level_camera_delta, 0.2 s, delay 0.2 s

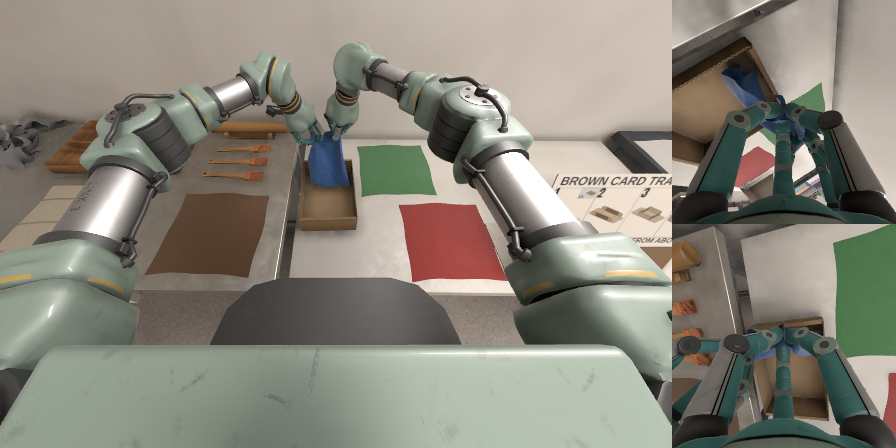R 2 439 626, -17 92 35, 75 35 -56, 2, tips 0 -9 146, 5 5 147, -10 4 145. L -69 449 612, 29 89 34, -20 -29 94, 3, tips 0 9 147, 9 -5 147, -7 -6 147. Base. Head 0 57. Camera 1419, 0 84 54, 100 0 0

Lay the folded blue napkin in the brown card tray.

R500511493496499500498t500513493i483488488m515494491 L500510494496501500499t500485492i482510488m516511489 B500500500
